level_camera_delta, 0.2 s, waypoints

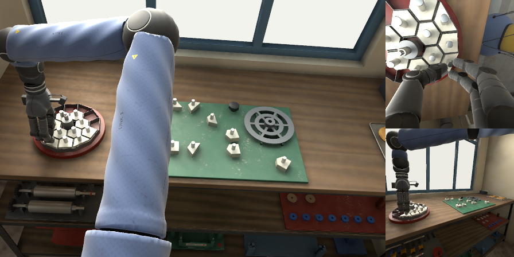R -423 906 755, 1 99 -15, -3 -15 -99, 5, tips 0 -16 176, 15 16 178, -15 7 176. Base. Camera 986, 6 74 67, 100 -7 0

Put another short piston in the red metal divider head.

R523476507500509500514t500491500i500509500m500514501 B500500500
